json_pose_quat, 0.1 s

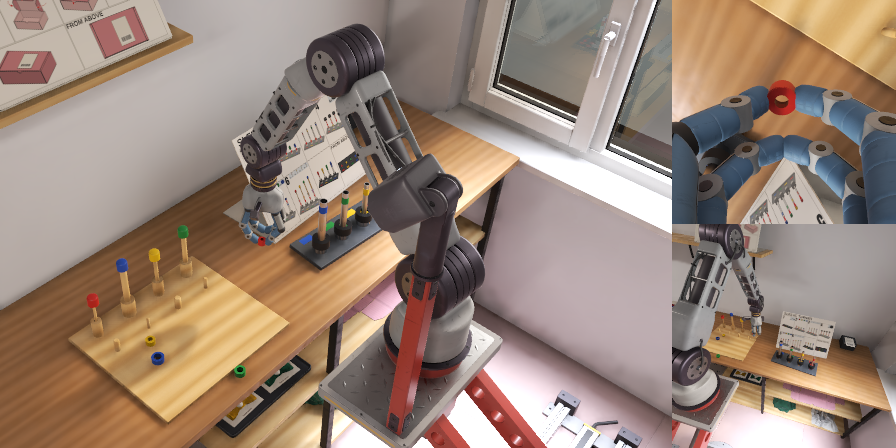R 745 -52 177, 0 0 -100, 86 51 0, 12, tips 18 -15 145, 18 13 145, -18 4 141, -18 -5 142. Base. Camera -217 962 1425, 45 -61 -65, -77 -64 6
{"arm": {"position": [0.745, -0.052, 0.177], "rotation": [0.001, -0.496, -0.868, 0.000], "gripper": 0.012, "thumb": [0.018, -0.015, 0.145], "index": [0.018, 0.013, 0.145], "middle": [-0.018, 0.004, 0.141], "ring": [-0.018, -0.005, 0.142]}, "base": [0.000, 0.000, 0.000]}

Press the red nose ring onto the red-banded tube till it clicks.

{"arm": {"position": [0.744, -0.103, 0.199], "rotation": [0.003, -0.443, -0.896, 0.004], "gripper": 0.000, "thumb": [0.018, 0.012, 0.131], "index": [0.018, -0.023, 0.122], "middle": [-0.018, -0.022, 0.124], "ring": [-0.018, 0.022, 0.124]}}
